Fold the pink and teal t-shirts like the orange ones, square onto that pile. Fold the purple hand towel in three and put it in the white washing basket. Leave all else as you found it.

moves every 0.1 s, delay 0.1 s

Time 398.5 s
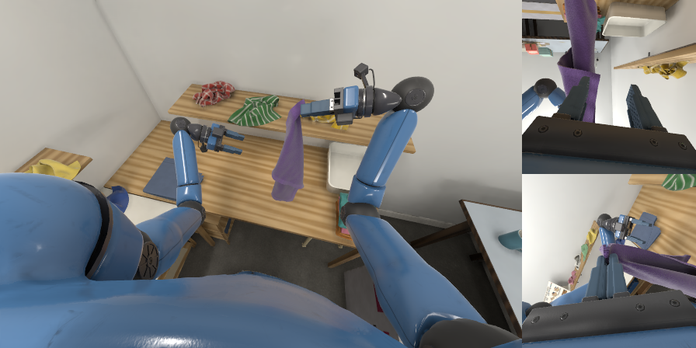C555 R524574354410534527543575550005e569622297 L477632377591541504507476597053e439640303

R482509501 L469515497512492509500
R481510501499501500500 L470515497512491509500
R480510501 L471516496513491509500
R480510501 L473516494513491508500
R481511500 L474517494512491509495
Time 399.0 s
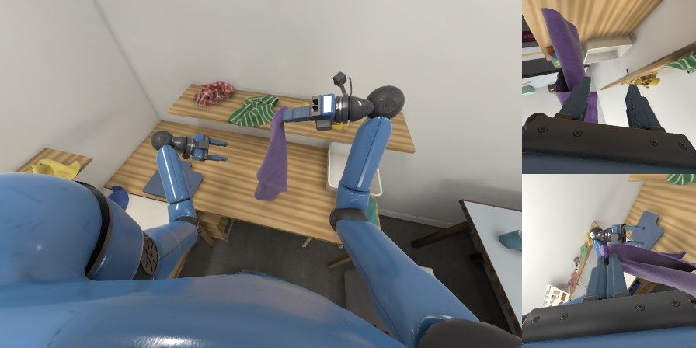C555 R515580355410534527544576549005e563625295 L461640375582551527498456590053e437645293

R481512500498500501500 L474519493508493511500
R481513501497501501500 L474520492504495514500
R480515501497501500500 L474523491503496515500
R478517501496501500500 L474526490503496515495
R477518501496502500500 L474527489503496515500
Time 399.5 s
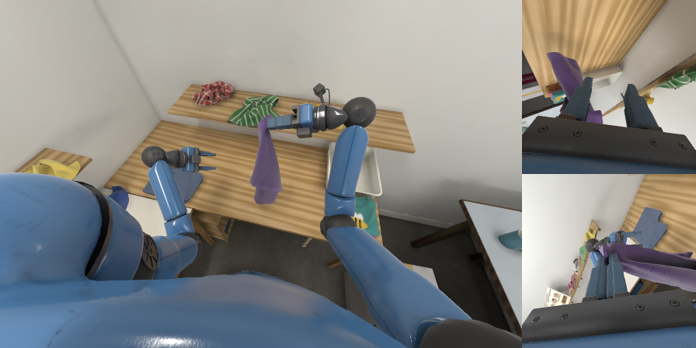C555 R503587356410535526544578545005e556629291 L447651371564564542501444583044e438649281

R479519500497502500500 L475526488503496515500
R482520499497501500500 L478524489503496515500
R485521499497501500500 L483522491503496515496
R489521500497502500500 L488519493503496515500
R493522499496502501500 L492516495503496514500
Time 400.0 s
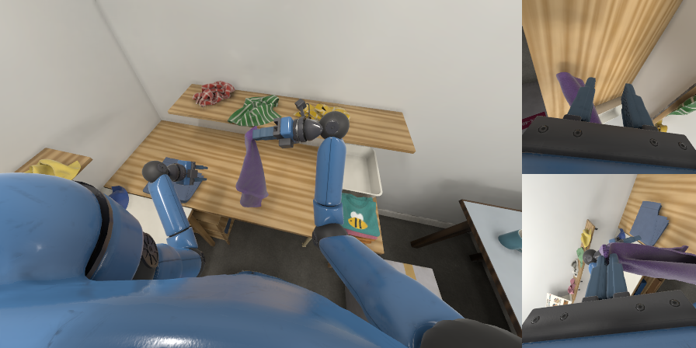C555 R493599356411537526545580539005e550634286 L435665365540576551511441580040e443652271

R499522499496502500500 L495511497501497509500
R502523498495502499500 L498508499499499504500
R505524498495503499500 L499506500498500502500
R507526498495503499500 L499505500498500501500
R509527497495503499500 L499505499498500501500
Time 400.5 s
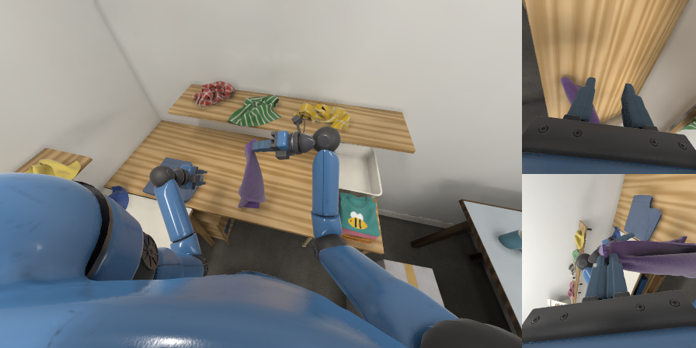C555 R494613355413540527548583529005e550640277 L433671364529581552516443581040e445653266

R510525497496503499500 L500504499498500501500
R507515498
R502505499499501500500 L500500500
hold
hold
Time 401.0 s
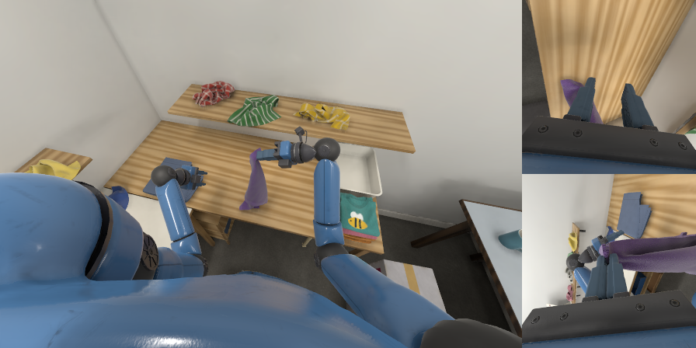C555 R496621354414542528549584524005e551642273 L432672364528582550517445582040e445653266

hold
hold
hold
R500499500
hold
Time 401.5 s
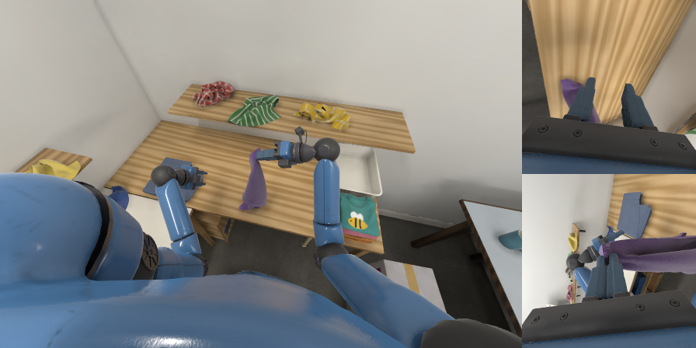C555 R496621354414542528549584524005e551642273 L432672364528582550517444581040e445653266

hold
hold
R505512499498501500500 L500502499499500500497
R511524497496502499500 L500504499498500501500
R513529496495503499500 L501505500497500500500
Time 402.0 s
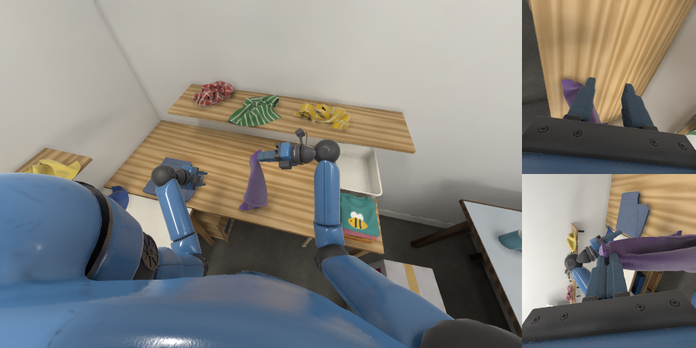C555 R498624354414543528549584521005e551643272 L433673364528582549517445582040e445653266

R514529496494504499500 L501506500497500499500
R516530496494504499500 L501506499497501499500
R517531496494504499500 L501506499497501499500
R518531495494504499500 L502506500
R519531494494504499500 L503506500498501499500
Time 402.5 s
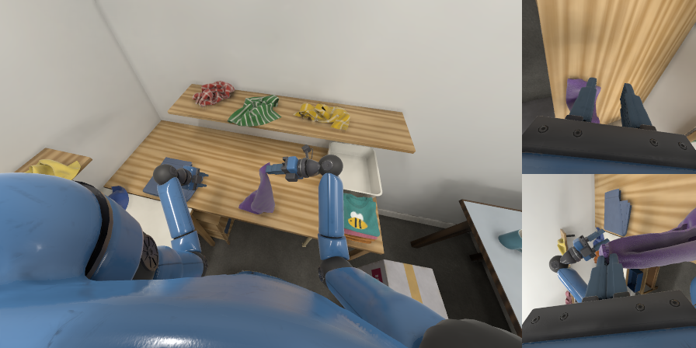C555 R507643352417548529552585507005e554647261 L433676364530585544517450585037e445652268

R520530495495504499500 L504507499497501499500
R521530495494504499500 L504507499497501499500
R521530494494504499500 L504507499497500499500
R521529494494504499500 L504507500497500499500
R521527494494504499500 L505507500497501499500
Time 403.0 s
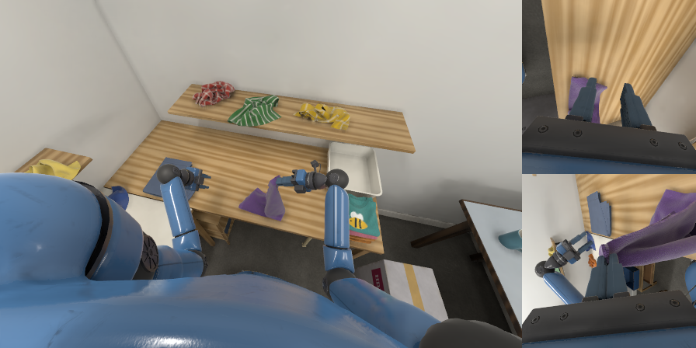C555 R519660349420552530553584494005e556650254 L435680364532586539517454587037e444652269

R521526495494505499500 L506507499496501500500
R521526495494506499500 L507507499496501500500
R522525494494506499500 L509508500497501499500
R523524494494505499500 L511508500497501499500
R523524493494505499500 L512508499496501499500
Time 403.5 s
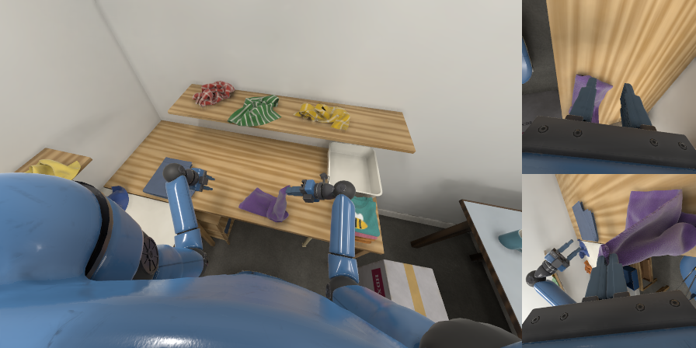C555 R531674346424557531553582479005e558651250 L440685364533588533518460590037e445652271

R523524493494506499500 L513509499496501499500
R523524494494506499500 L513509499497500499500
R524523494495505499500 L514509499497500499500
R524523493495505499500 L516510498496501499500
R524524493494507499500 L518511498495501499500
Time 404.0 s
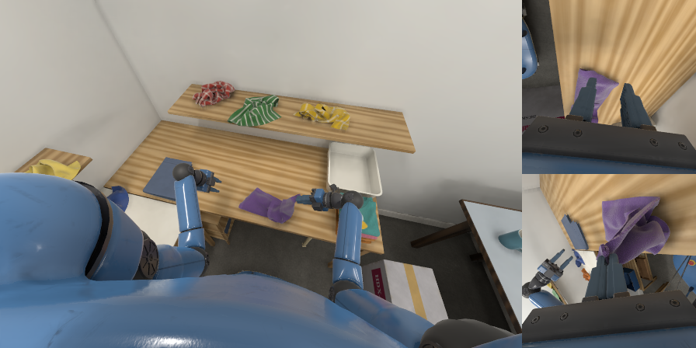C555 R544687342428561533551579465005e560651247 L448690363535590526519466592037e446652272

R524524494493509500500 L520511498494501500500
R525524493494509500500 L524512498493501500500
R525524493494509499500 L526512497493502500500
R525524493494509499500 L528513497494502500500
R524522493494508499500 L528513497494501500500
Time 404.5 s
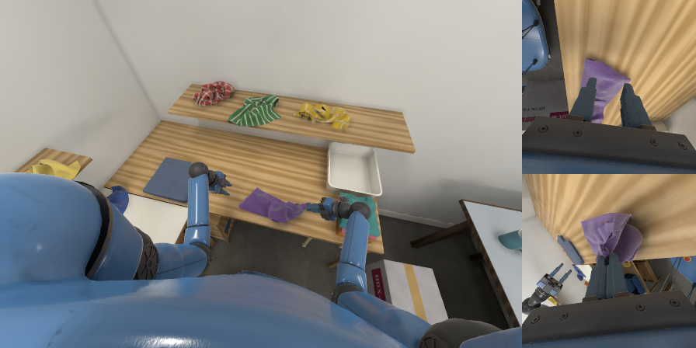C555 R556699338433565537545574450005e561651245 L459696362536592514521477595037e447651274

R515514495496505499500 L518508497
hold
R500500500 L500499500
hold
hold
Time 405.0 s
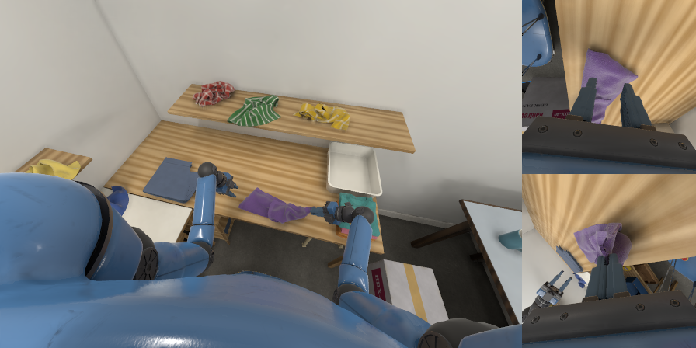C555 R562704337436567538542571444005e562651245 L466699361536593510521481596037e448651275

hold
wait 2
L500500500
hold
hold
R500500500499501501500 L505502497494496499500
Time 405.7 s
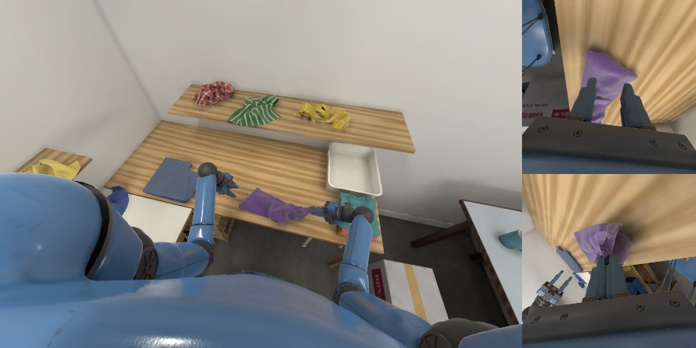C555 R562704337436567538542571444005e562651245 L466699361536593511521481596037e448651275

R500500500499503501500 L510504494488491498500
R500500500499503501500 L511505492487489498500
R500500500498503501500 L511506492487489499500
R500499500498503500500 L511506492487489499500
R500499499498503500500 L511505492488489498500
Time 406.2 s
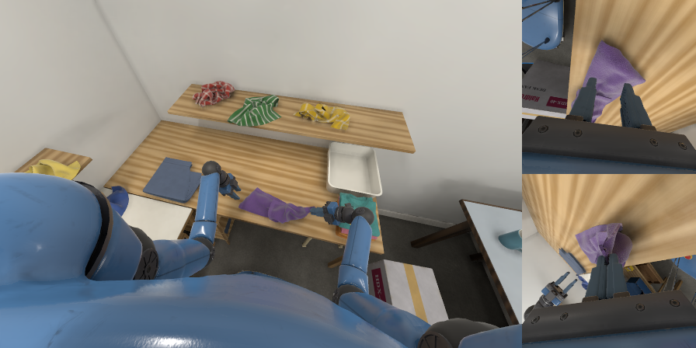C555 R562704337437567539538571440005e561652244 L471702358537593497504502600037e449650280

R500500500498502501500 L511505491487489498500
R500500500499503501500 L511505492487490498500
R500499500499503501500 L511506493487490498500
R500499500498503500505 L511506492487489499497
R500500500498503500500 L511505491488489499500
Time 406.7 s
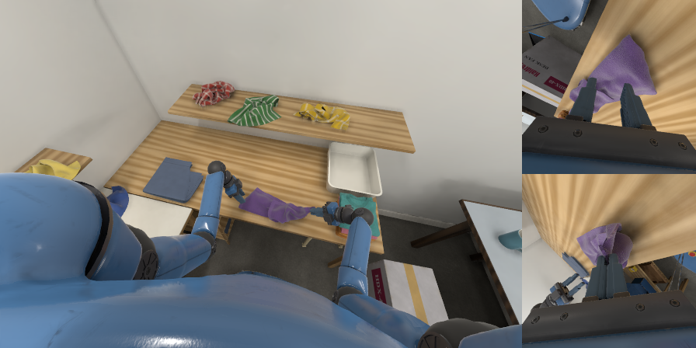C555 R562704337438567540534569436005e561652243 L477705353543589483484526595037e450649284

R500500499498502501500 L511505492488489498500
R500500499498502501500 L511505492487489498500
R500500500498503501500 L511505492487490498500
R500500500499503501500 L511506492487490498500
R500500500499503501500 L511506492487489498500
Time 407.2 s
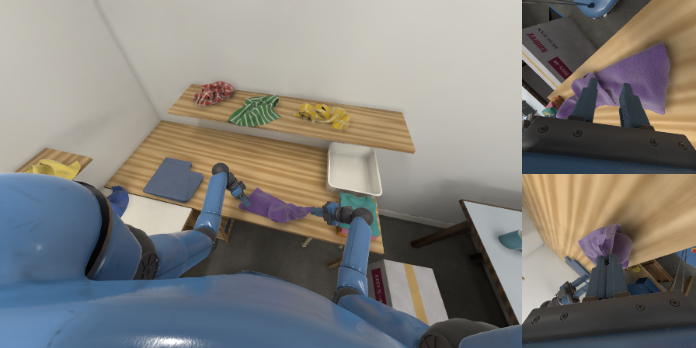C555 R562704337439568541530567433005e560652243 L483708349549583472468547582034e450648286

R500500500498503500500 L511505492488489499500
R500499500498503500500 L510505492488489499500
R500499500499502501500 L511505492488489498500
R500499500499502501500 L511506492487489498500
R500500500498503501500 L511506492487489498500
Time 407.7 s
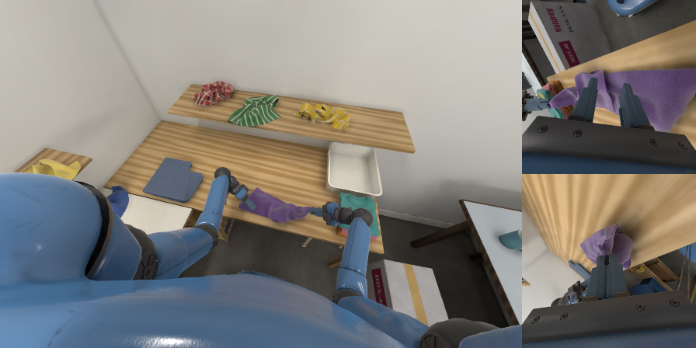C555 R562704337441569542526566429005e560652242 L489711345558573465454565560034e451647289

R500500500498503501500 L511505492487490498500
R500500500498503500500 L511505492488490499500
R500499500498503500500 L510505493489490499500
L506503495493493499500
R499500499
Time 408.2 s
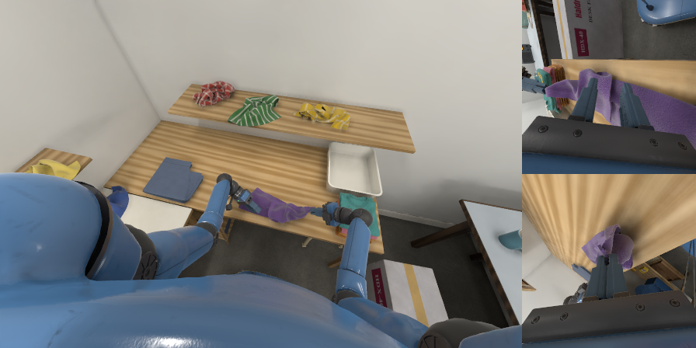C555 R562704337442569543521564426005e559652241 L495715340568562461446579531034e451647290

hold
R500500500
hold
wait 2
R500500499
R499500497 B502500500
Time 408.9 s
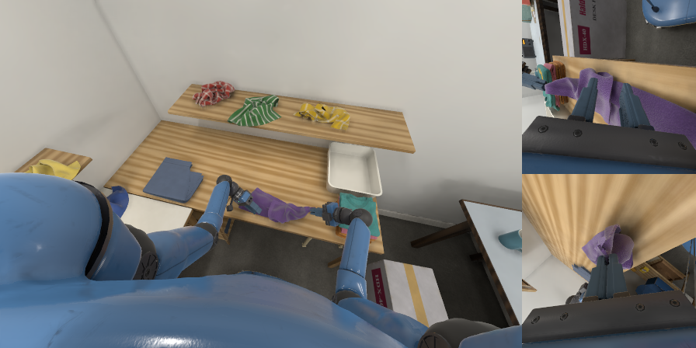C555 R562704337442569543521564426005e559652241 L495715340569562461446579530034e451647290

R499499495 B505500500
R499500494 B507500500
R498501493 B508500500
R497500491 B510500500
R497499488 B512500500
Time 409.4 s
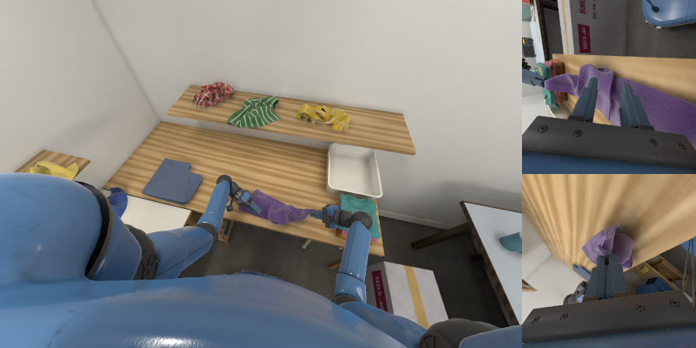C555 R561704333442569543521564426005e558653238 L495715340569562461446579530034e451647289

R497500486 B513500500
R497500486 B514500500
R496500485 B515500501
R496500485 B515500501
R496500485 B515500500
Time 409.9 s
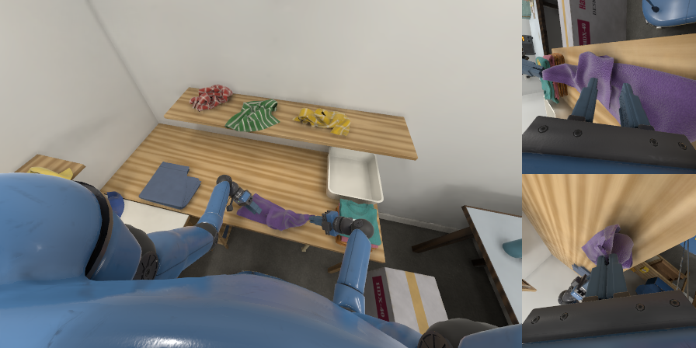C555 R559704325442569543521564426005e554653230 L495715340568562461446579530034e451647290

R496500485 B515500500
R496500485 B515500500
R496500485 B514500500
R497499487 B513500500
R497500488 B512500500
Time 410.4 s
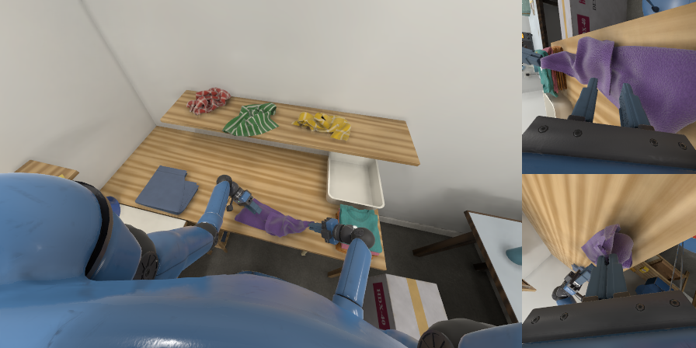C555 R557704317442569543521563426005e550653224 L495715340568562461446579530034e451647289

R497500490 B510500500
R498500491 B508500500
R499499493 B506500500
R499499495 B505500500
R499500497
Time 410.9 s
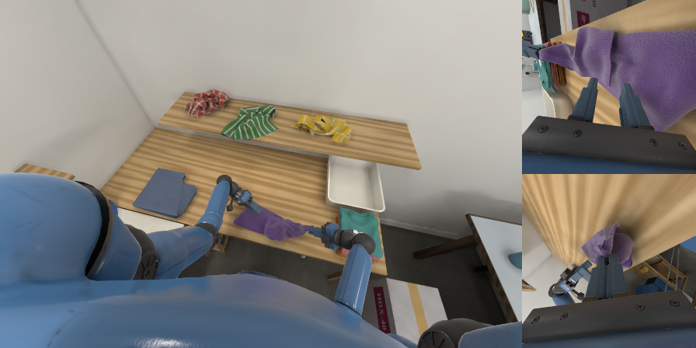C555 R556704313442569543521564426005e548652220 L495715340568562461446579530034e451647290

hold
hold
hold
hold
L509503499
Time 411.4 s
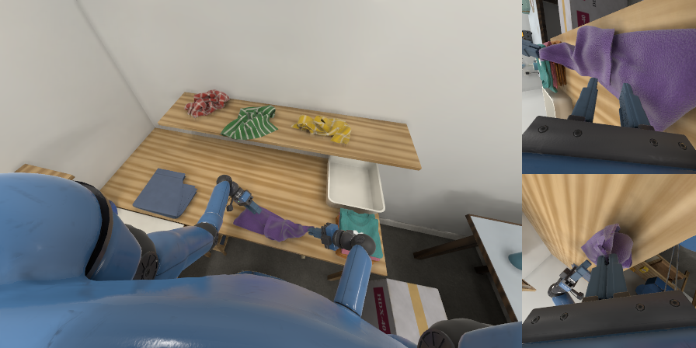C555 R555704313442569543521564426005e548652220 L495715340569562461446579530034e451647290

L518506498
L519507497
L517507496
L515508496
L513508496
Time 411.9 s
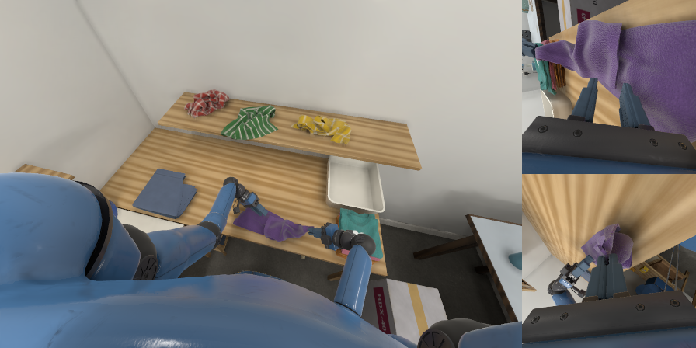C555 R555704313442569543521563426005e547652220 L504718338568562461446579530034e453647290

L511509497
L509510497
L507511496
L505511496
L502506497
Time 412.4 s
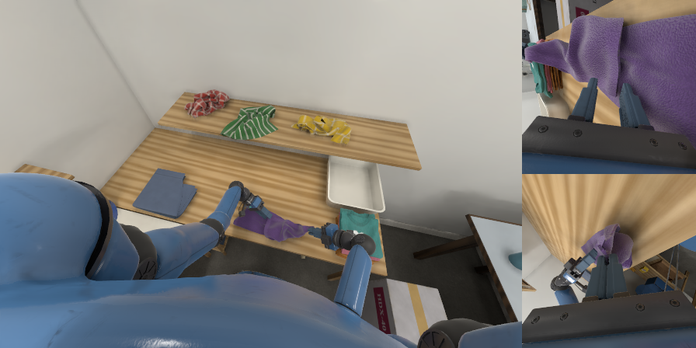C555 R555704313442569543521563426005e547652220 L509724336568561461446579530034e456645293

hold
L500500499
hold
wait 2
L501503500
L502504499
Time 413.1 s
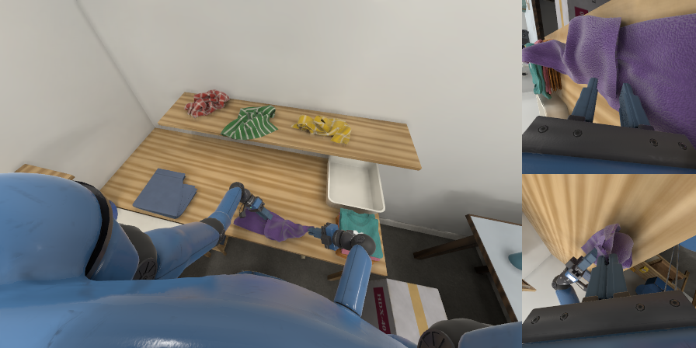C555 R555704313442569543521564426005e547652220 L510725336568562461446579530034e456645294

L503503499
L504502498
L505501498
L505502497
L505502497
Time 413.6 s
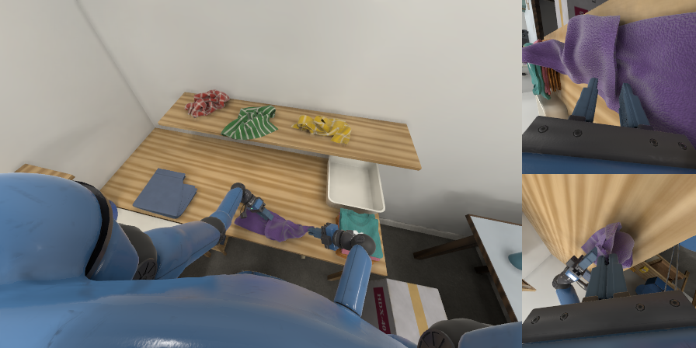C555 R555704313442569543521564426005e548652220 L511726336568562461446579530033e457645294

L505501497
hold
hold
L501502499
hold
hold
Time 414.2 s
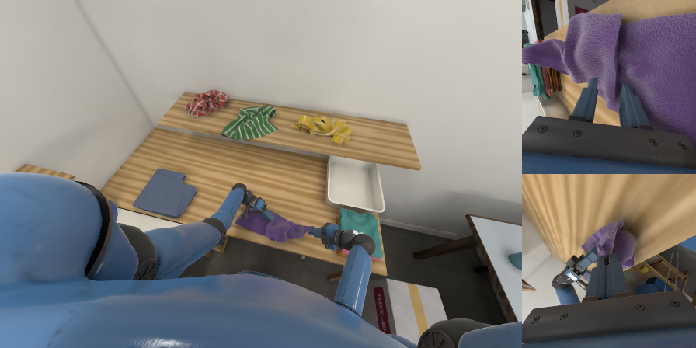C555 R555704313442569543521564426005e548652220 L513726335568562461446579530033e458645293

L501499499
L501497499500499500500
L501498499500495500500
L501499499500491500500
L501500498500489500500
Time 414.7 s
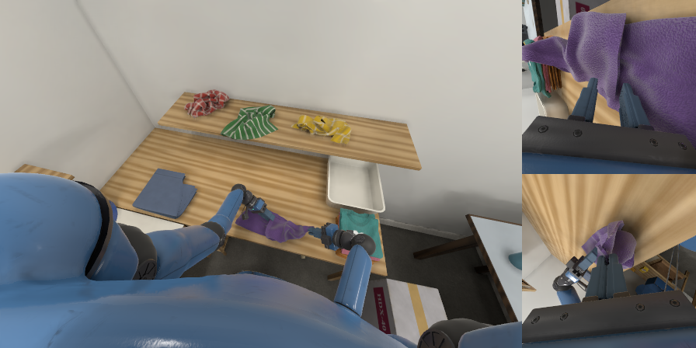C555 R555704313442569543521563426005e547652220 L513725335570562465445579527034e457646290

L501500498501489499500
L502500499
L503500499500498500500
L504500500
L504500499
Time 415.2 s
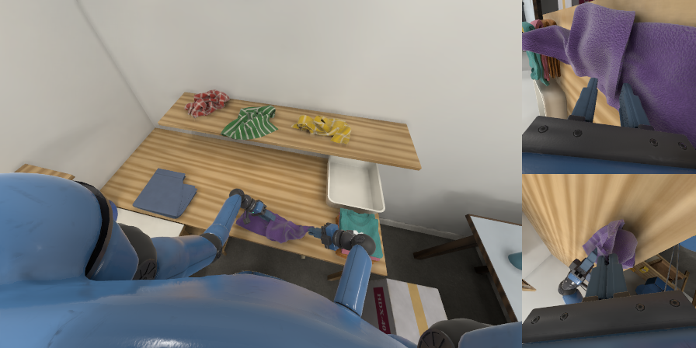C555 R555704313442569543521564426005e548652220 L514725334574562474442579521034e455649282

L503500499
L503500499
hold
hold
hold
hold
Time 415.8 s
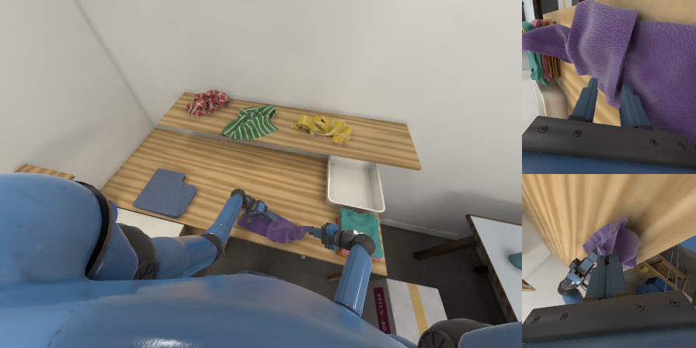C555 R555704313442569543521564426005e548652220 L515725334574562474442579521034e455649282

hold
L500498500
L500496500
L501497499
L503499499
L503499499
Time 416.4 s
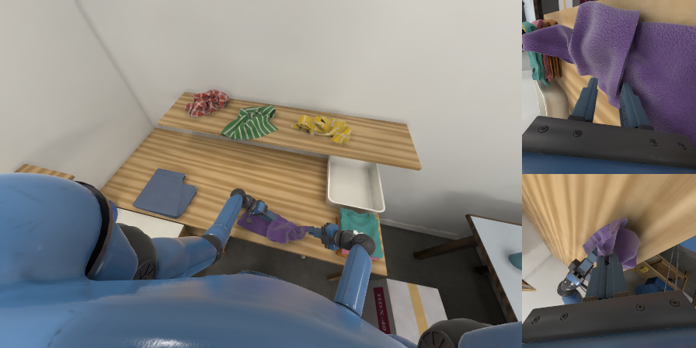C555 R555704313442569543521564426005e548652220 L515724334574562474442579521034e455650281

L503499499
L503499498
L503499498
L503499499
L504499499
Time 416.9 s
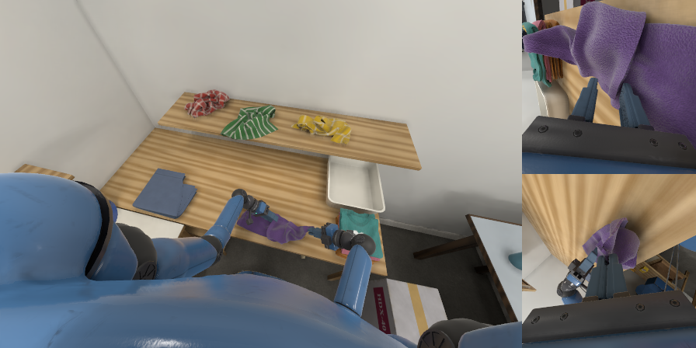C555 R555704313442569543521564426005e547652220 L517724333574562474442579521034e455650280

L504498498
L503498498
L502499499
hold
hold
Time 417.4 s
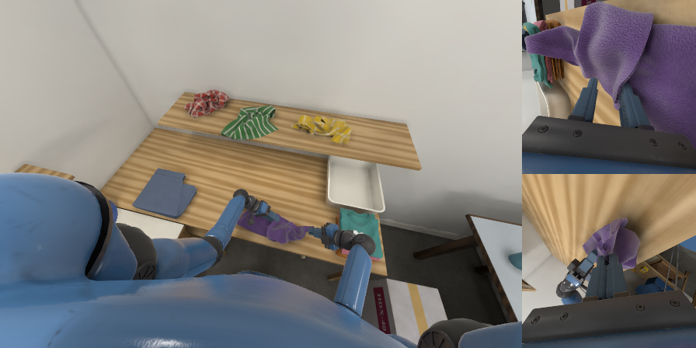C555 R555704313442569543521564426005e547652220 L519723332574562474442579521034e456650280

hold
L500500500499502497500
L501500499497504493500
L502501499496505492500
L502501499497506492500
L501500499497506493500
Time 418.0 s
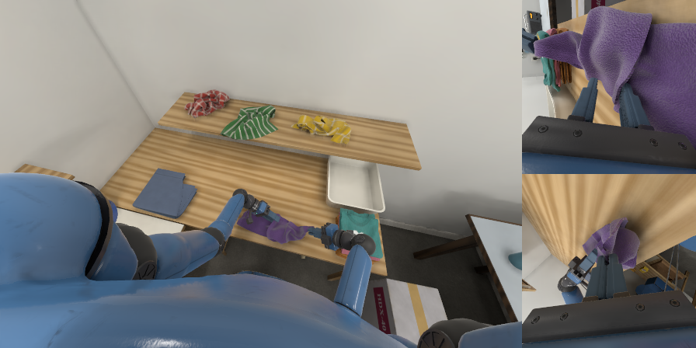C555 R555704313442569543521564426005e548652220 L519723332578553467451585521034e457648286

L502500499497505493500
L503500498
L504499497
L505500497500500500500
L505500497
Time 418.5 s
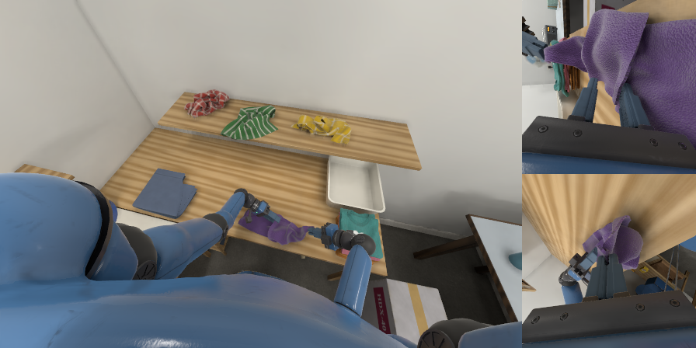C555 R555704313442569543521563426005e547652220 L521723331580546460459589521034e459643296

hold
L501500500
hold
L501500500
hold
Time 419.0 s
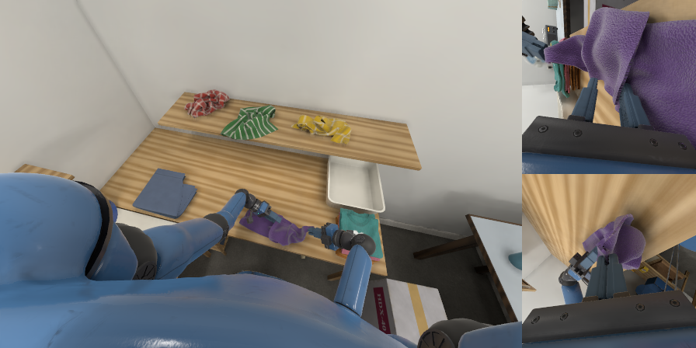C555 R555704313442569543521563426005e548652220 L522723331580545460459589520034e460643296

hold
L501494500
L502490499500500500497
L504494497
L507499496500500500496
L508501496
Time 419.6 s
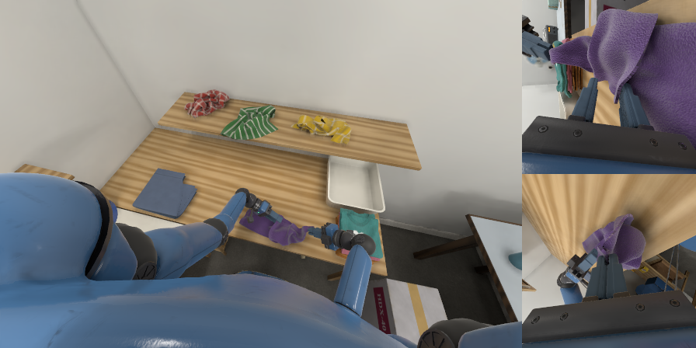C555 R555704313442569543521564426005e548652220 L523721330580546460459589521030e460645292

L507502497
L504502498
hold
hold
hold
L500501500500500500495
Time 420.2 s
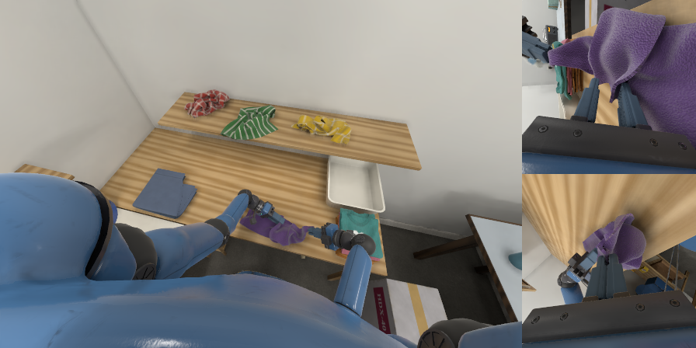C555 R555704313442569543521564426005e548652220 L526722329580546460459589520030e460645292

L499502500
L499502501
L499503501500500500495
L498503501500500500495
L498503500500500500495
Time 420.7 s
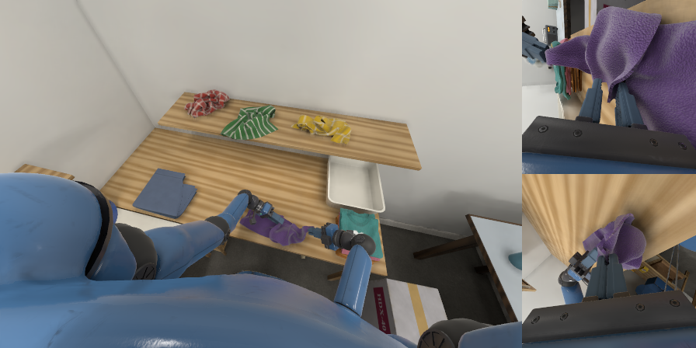C555 R555704313442569543521564426005e547652220 L525723329580546460459589520020e461644294

L499502500500500500495
L499502501500500500495
L499502501500500500495
L499501500500500500496
L499501500500500500497
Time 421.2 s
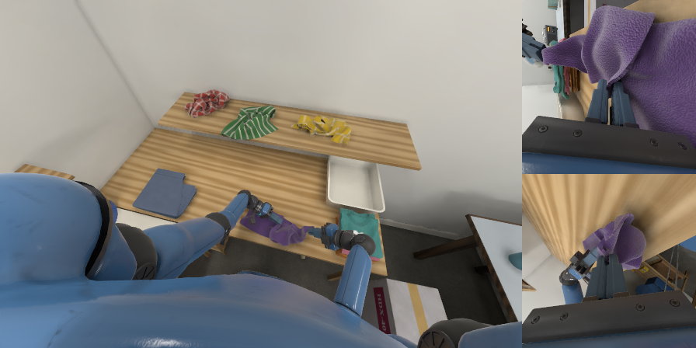C555 R555704313442569543521564426005e547652220 L525724329580545460459589520008e461643297

hold
L500500500500500500497
hold
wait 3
L500499500500500500505
hold
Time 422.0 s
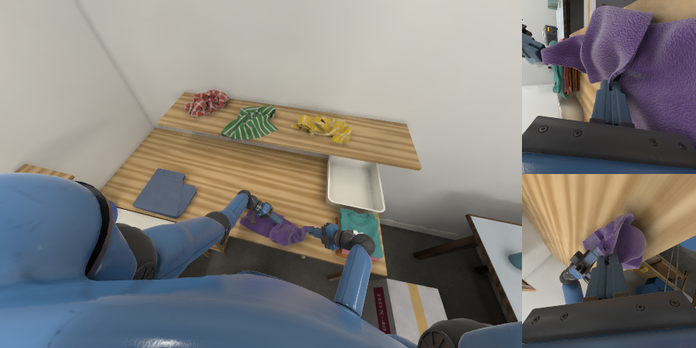C555 R555704313442569543521564426005e547652220 L525725329580545460459589520003e461643297

hold
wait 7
R500495501501501500500 L498491501502499499500
R500490503501503500500 L495481503505498498500
R500488503501504500500 L493476502506497498500
R499487504502504501500 L493475502505497497500
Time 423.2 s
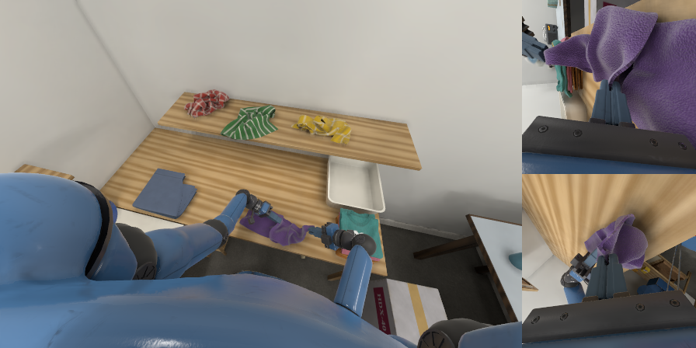C555 R555702313444569545519564426005e547652219 L523719330581546464460589524003e457648285

R500487505502504501500 L493474503505498497500
R500486505501504500500 L493474505506498498500
R500485506501504500500 L494475505506497498500
R500485506502503501500 L493474504505498497500
R500483506503504500500 L493473504506498497500
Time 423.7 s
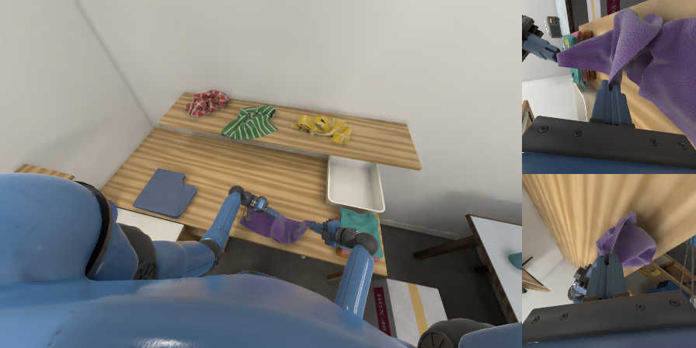C555 R555695316447568551514566426005e546652217 L520707332584546473462587531003e453651276

R501482506503505499500 L493473505508499498500
R501482506503506499500 L493473506509499499500
R501481507504506500500 L493473506509499499500
R500480508504506500500 L493473506509499498500
R500479508504505499500 L493473507508499498500
